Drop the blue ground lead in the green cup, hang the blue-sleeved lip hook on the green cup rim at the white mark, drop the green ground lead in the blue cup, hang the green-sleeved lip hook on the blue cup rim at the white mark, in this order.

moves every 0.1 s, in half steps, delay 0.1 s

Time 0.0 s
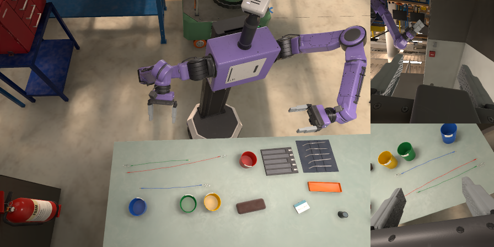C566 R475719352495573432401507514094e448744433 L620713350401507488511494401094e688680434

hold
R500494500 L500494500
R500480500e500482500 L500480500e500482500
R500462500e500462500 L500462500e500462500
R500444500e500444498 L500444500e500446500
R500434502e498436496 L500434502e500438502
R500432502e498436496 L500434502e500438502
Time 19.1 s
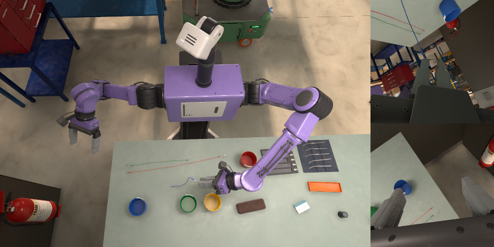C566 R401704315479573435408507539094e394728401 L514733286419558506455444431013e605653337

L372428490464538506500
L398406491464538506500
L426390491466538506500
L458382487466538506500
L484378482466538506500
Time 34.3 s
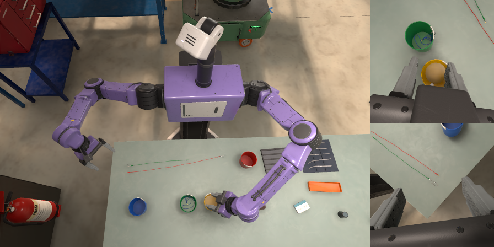C566 R412738313540590485444511418094e391723397 L530758270447583518548511587046e608678319

R522568524485418460500
R518560524483430460500
R514552522481442462500
R510544520482454466500
R508536516484464472500
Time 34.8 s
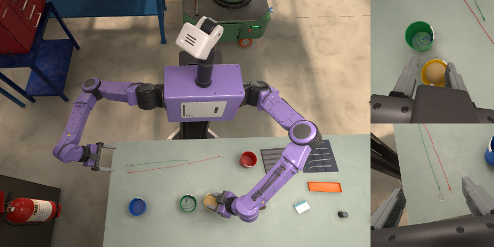C566 R416751317564576507499510401094e390721395 L530758270447583518548511587046e608678319

R506526512486474478500
R504516508492482486500
R502508506
hold
hold
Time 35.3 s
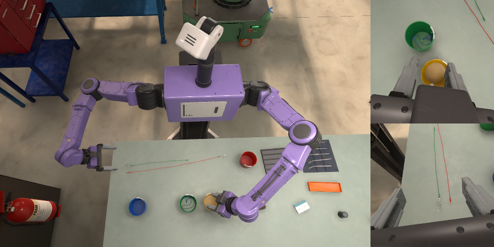C566 R417757319573567514518501402094e390720394 L530758270447583518548511587046e608678319

R500500500
hold
hold
R500516500498500500493
R500536500498500500479
R500566500
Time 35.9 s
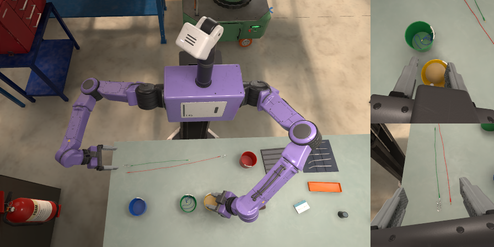C566 R417758319573567514519500402074e390720394 L530758270447583518548511587046e608678319

R500590500500502500487
R500604500
R500610500500502500491
R500602500
R500590502498500500495
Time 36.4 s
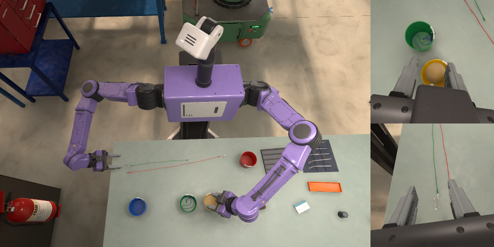C566 R417776319573567514518500402051e390722393 L530758270447583518548511587046e608678319

R500570500
R500552502
R500532500
hold
hold
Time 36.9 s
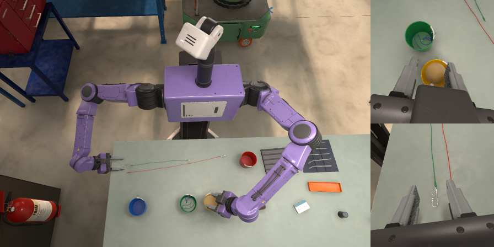C566 R417788319574566513518499402046e389723390 L530758270447583518548511587046e608678319

hold
hold
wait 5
R498512502502502500496
R496524504502502500483
R494538504
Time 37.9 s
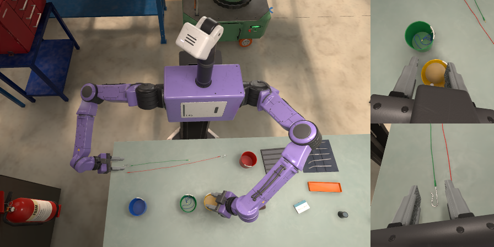C566 R417789319573567513518500402030e389723390 L530758270447583518548511587046e608678319

R496546504500502502495
R496546502
R498542500
R500534500
R500526500500500500500
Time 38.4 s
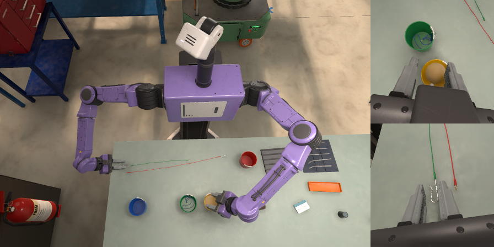C566 R416797320573567513517500401024e389723388 L530757270447583518548511587046e608678319

R500518500
hold
hold
L500500500
hold
